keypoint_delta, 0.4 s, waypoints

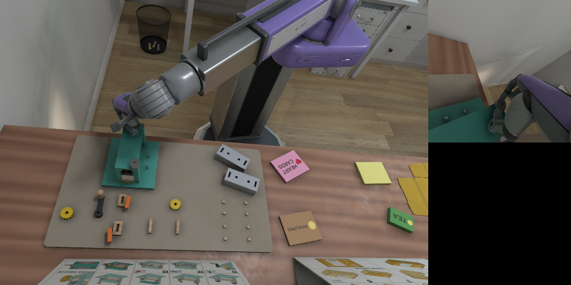R -126 654 495, 0 100 0, -64 0 77, 5, tips 17 29 104, 18 66 105, 7 32 70, -8 29 64, -17 31 56. Base. Camera 766, 14 81 58, 98 -18 0

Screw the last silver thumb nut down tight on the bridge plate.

R498500501520500521484500479t499494501i499504500m500502512r499501509l500501510 B500500500
